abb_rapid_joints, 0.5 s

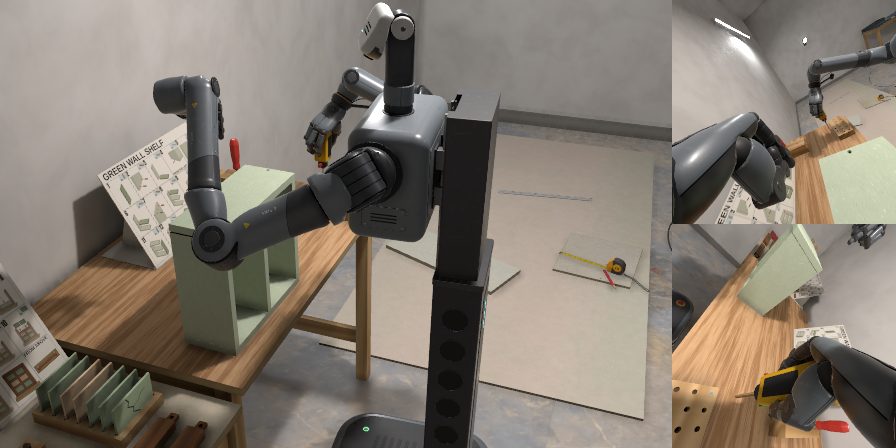R joints -28 51 41 123 92 -85 -66, 375 -477 224, 24 -13 -96, 46 89 -1, 39, tips 16 19 123, 26 71 125, 6 77 125, -14 64 121. L joints 54 35 -20 114 92 -82 -8, 495 -33 431, -6 -31 -95, -13 95 -30, 0, tips 23 -44 81, 23 -47 124, 6 -44 75, -13 -40 67. Torso joints 682. Base. Camera -254 1461 1092, 26 -84 -48, -96 -28 -1
T_ROB_R: MoveAbsJ [-28.1,50.9,41.4,123.0,92.5,-84.6,-66.0], vmax, fine, tool0;
T_ROB_R: g_MoveTo 38.7;
T_ROB_R: Set_thumb [15.9,18.9,123.0];
T_ROB_R: Set_index [25.7,70.7,124.7];
T_ROB_R: Set_middle [5.6,77.4,124.9];
T_ROB_R: Set_ring [-14.1,64.4,120.5];
T_ROB_L: MoveAbsJ [54.2,34.5,-20.3,113.5,91.8,-81.9,-7.8], vmax, fine, tool0;
T_ROB_L: g_MoveTo 0.0;
T_ROB_L: Set_thumb [23.3,-44.1,80.5];
T_ROB_L: Set_index [23.5,-46.9,123.7];
T_ROB_L: Set_middle [5.6,-43.7,74.8];
T_ROB_L: Set_ring [-13.1,-40.5,66.9];
Set_torso [681.8];
Set_base [0.0,0.0,0.0];

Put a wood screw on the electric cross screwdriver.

T_ROB_R: MoveAbsJ [-34.1,45.7,45.8,128.8,92.9,-85.7,-65.9], vmax, fine, tool0;
T_ROB_R: g_MoveTo 23.7;
T_ROB_R: Set_thumb [26.1,74.5,94.3];
T_ROB_R: Set_index [22.7,33.5,107.7];
T_ROB_R: Set_middle [5.6,55.9,117.8];
T_ROB_R: Set_ring [-14.1,62.4,120.0];
T_ROB_L: MoveAbsJ [54.1,34.6,-20.3,113.6,91.8,-81.9,-7.8], vmax, fine, tool0;
T_ROB_L: Set_thumb [23.5,-44.6,80.6];
T_ROB_L: Set_index [23.5,-46.8,124.0];
T_ROB_L: Set_middle [5.6,-43.7,74.7];
T_ROB_L: Set_ring [-13.1,-40.5,66.8];
Set_base [0.1,0.0,0.0];
